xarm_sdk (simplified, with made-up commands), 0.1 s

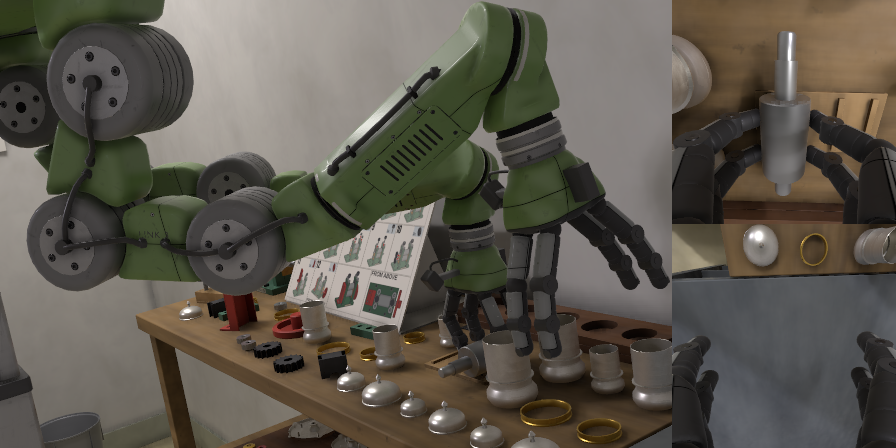R 381 -500 183, 14 -15 -98, 99 1 14, 126, tips 18 -74 147, 18 74 147, -18 74 147, -18 -74 147. L 519 -160 31, 0 1 -100, -2 100 1, 36, tips 19 26 146, 18 -26 146, -18 -26 146, -18 26 146. Base. Camera -187 -1066 430, 48 86 -16, 85 -50 -17
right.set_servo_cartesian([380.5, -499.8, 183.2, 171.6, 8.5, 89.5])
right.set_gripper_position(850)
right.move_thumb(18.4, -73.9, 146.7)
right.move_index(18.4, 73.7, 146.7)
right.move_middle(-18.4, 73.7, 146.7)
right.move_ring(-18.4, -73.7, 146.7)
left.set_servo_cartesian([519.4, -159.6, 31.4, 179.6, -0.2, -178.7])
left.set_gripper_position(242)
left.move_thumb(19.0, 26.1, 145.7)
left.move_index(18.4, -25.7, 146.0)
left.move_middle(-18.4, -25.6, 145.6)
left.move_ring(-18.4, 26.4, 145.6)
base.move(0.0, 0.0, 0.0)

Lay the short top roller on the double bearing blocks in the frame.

right.set_servo_cartesian([380.2, -499.8, 183.2, 171.6, 8.5, 89.5])
right.move_index(18.4, 73.6, 146.7)
right.move_middle(-18.4, 73.6, 146.7)
right.move_ring(-18.4, -73.6, 146.7)
left.set_servo_cartesian([519.6, -159.8, 38.4, 179.7, -0.1, -178.7])
left.set_gripper_position(140)
left.move_thumb(18.9, -8.5, 128.4)
left.move_index(18.4, 22.9, 117.3)
left.move_middle(-18.4, 21.0, 118.9)
left.move_ring(-18.4, -21.3, 118.1)
base.move(0.0, 0.1, 0.0)
